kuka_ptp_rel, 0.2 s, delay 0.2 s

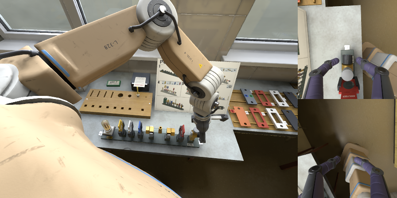R joints 117 55 -120 136 -75 5 -32, 277 -331 212, -1 0 -100, -95 -32 1, 35, tips 0 -26 146, 0 25 147. L joints 101 -1 -131 89 -38 2 -143, 412 43 113, 14 -19 -97, -81 -58 0, 43, tips 0 31 145, 0 -29 146. Torso joints 586. Base. Head 41 50. Camera 75 48 651, 48 42 -77, 66 -75 0

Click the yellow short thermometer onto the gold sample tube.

R: GRIP(34.8)
L: PTP_REL {A1 -0.17, A2 -0.05, A3 -0.06, A4 -0.11, A5 0.06, A6 -0.08, A7 -0.05}
